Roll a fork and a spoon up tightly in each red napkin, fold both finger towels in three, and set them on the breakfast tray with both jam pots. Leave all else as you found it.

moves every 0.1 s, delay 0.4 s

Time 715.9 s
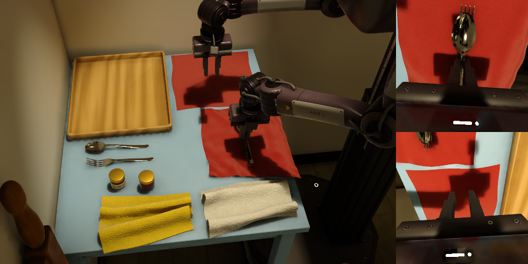C549 R511730510500600500401500488024e596669521 L536755468496599510599503513006e600669405

L501499499500500500516
hold
hold
L501500500
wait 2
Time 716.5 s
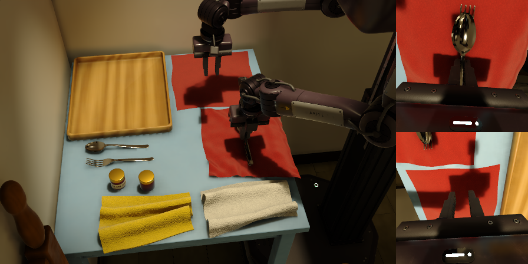C549 R511730510500600500401500488024e596669521 L536756468496599510599503513006e599669405

hold
hold
R501501496500500501503 L501490499
R502504493500500500507 L501480498
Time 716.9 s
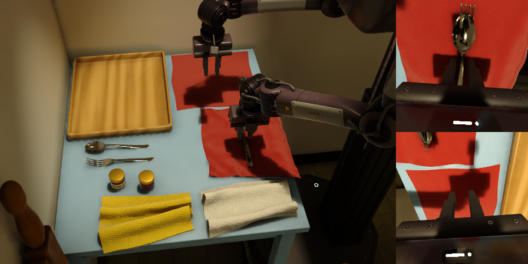C549 R511730510500600500401500488024e596669521 L536756468496599510599503513022e599669405

R503506490500500500500 L500475495
R502507486500500500511 L500475489499500500511
R503508485 L497477477496500498500
R503508485500500500505 L493481466493501497519
R502508484 L489487462494501497500
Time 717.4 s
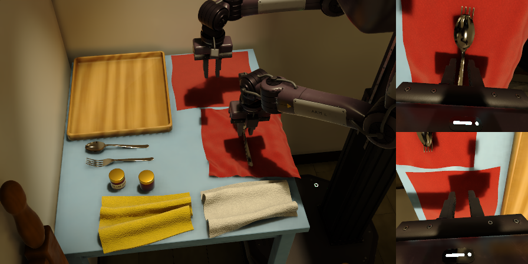C549 R511731509500600500401500488024e596669522 L536752468496599510599503513022e601669404

R502509485500500501504 L486492463495500498522
R502508485 L481496468497500499500
R503508486 L477498474
R502506488 L479500482
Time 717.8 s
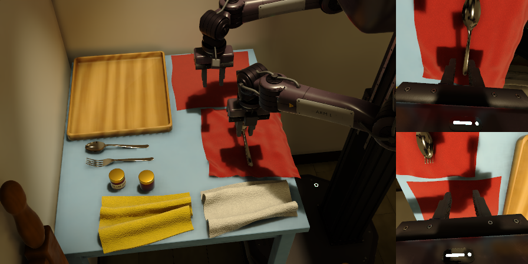C549 R512735503500600500401500488040e595669525 L534742459498600505599502512023e604669402

R502504492 L482499488
R502502496 L490499494
R502500499500500500503
R501499500
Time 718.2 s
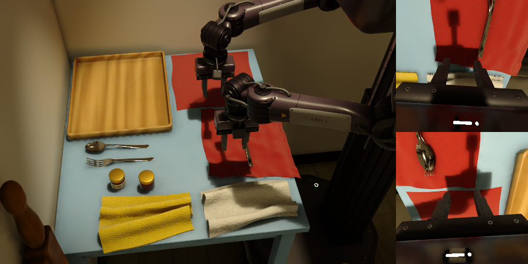C549 R513739496500600500401500488044e593669528 L524740444500600500599500512045e603669403

hold
hold
hold
hold
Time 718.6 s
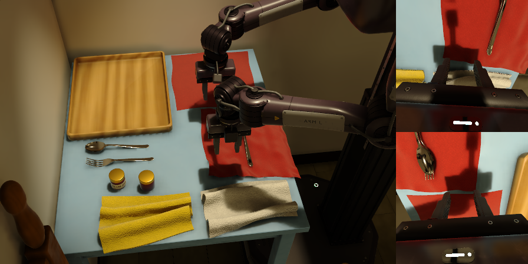C549 R513740494500600500401500489044e592669529 L520740442500600500599500512045e600669404

hold
R501507500 L499507499
R500516499 L497516497
R499523499 L495522496
R499526499 L494525497
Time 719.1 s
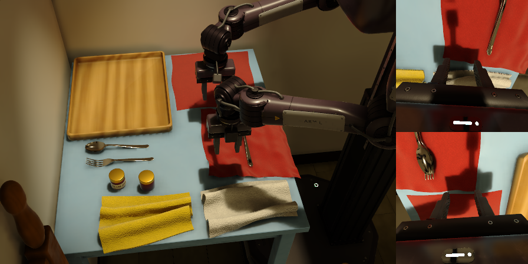C549 R513740494500600500401500489047e592669529 L520740442500600500599500512045e600669404

R500525500 L496525498e489499501
R501522500 L499523498
R501518500 L501519500
R501515500 L501515500
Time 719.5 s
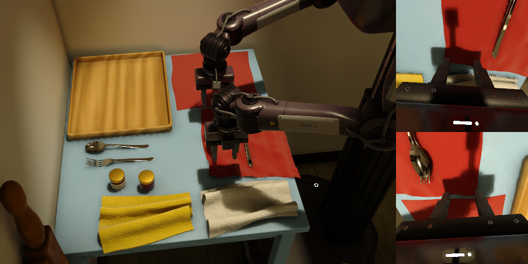C549 R512748494500600501401500488047e589669531 L519748440500600500599500512045e597669403

R501511500 L501511500
R501507500 L501507499
R501503500
R501501500500500500497 L501502500
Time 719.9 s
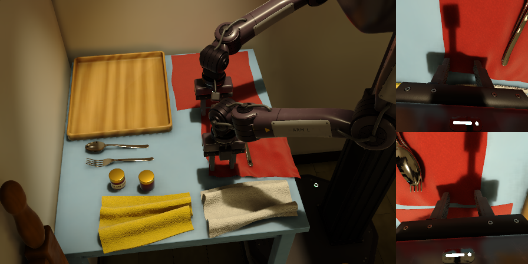C549 R512758494500600500401500488047e584668533 L518758440500600500599500512045e593669403

R501502500500500500496
R501502500500500500509
hold
hold
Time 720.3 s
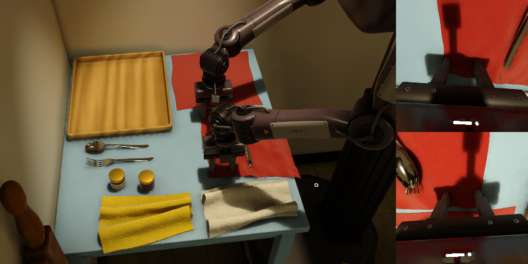C549 R512760494500600500401500489047e583668534 L518760440500600500599500512045e591669403

hold
hold
hold
R503502500499500500497 L503502500500500500497
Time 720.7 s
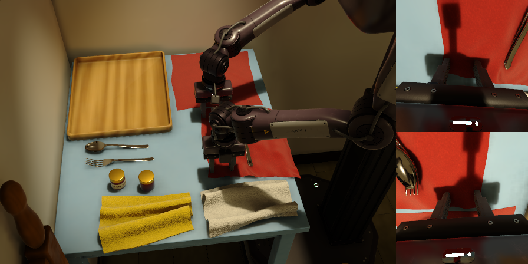C549 R512760494500600500401500489045e582668534 L518760440500600500599500512045e591669403

R505502500 L505502500
R507502501 L507502500
R508502501 L508502500
R508502501500500500497 L508502500
R508502501 L507502500500500500497
R507502500500500500497 L507502500
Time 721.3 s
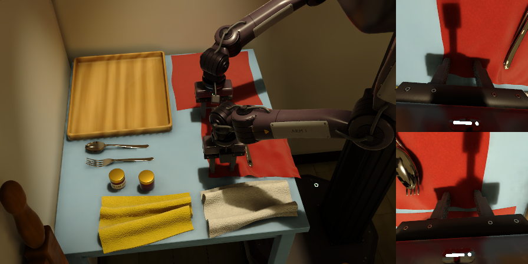C549 R513760494500600500401500489044e583668534 L518760440500600500599500512045e591669403

R507502500 L507502500500500500497
R505502500500500500497
L503502499500500499497
R503502500500500500497
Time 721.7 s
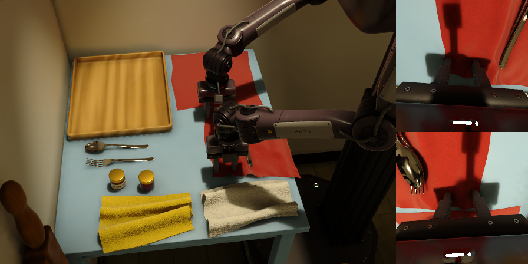C549 R515760494500600500401500489036e585668535 L520760440499600500599501512039e593669402

L502502499500500500497
R502502500500500500497
L502502499500500500497
R502502500500500500497
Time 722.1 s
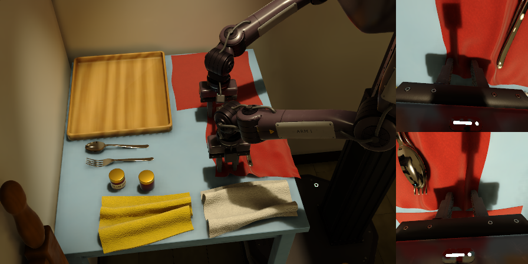C549 R516760494500600500401500489030e586668535 L521760441500600500599500512033e594669402

L502502499500500500497
R502502500500500500497
L502502499500500500497
R502502500500500500497
